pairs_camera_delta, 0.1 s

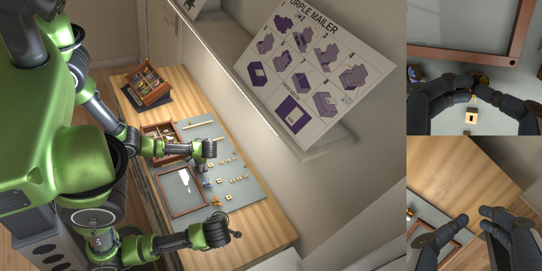R 40 385 1029, -11 65 75, -33 69 -64, 14, tips 0 -16 146, 12 15 147, -12 15 147. L -24 169 1388, -8 69 72, -44 -67 60, 2, tips 0 9 128, 12 -10 130, -12 -10 130. Base. Camera 1982, 11 -65 -75

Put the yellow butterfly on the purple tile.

R: position x=+0 y=+0 z=+0 grip=-1 thumb thumb_x=+0 thumb_y=+0 thumb_z=+0 index index_x=+0 index_y=+0 index_z=+0 middle middle_x=+0 middle_y=-1 middle_z=+0 | L: position x=+1 y=-3 z=-4 rotation rx=+0.0 ry=-0.1 rz=+0.1 grip=-2 thumb thumb_x=+0 thumb_y=-2 thumb_z=-1 index index_x=+0 index_y=+2 index_z=-1 middle middle_x=+0 middle_y=+1 middle_z=-1 | base forward=+0 left=+0 turn_left=+0.0
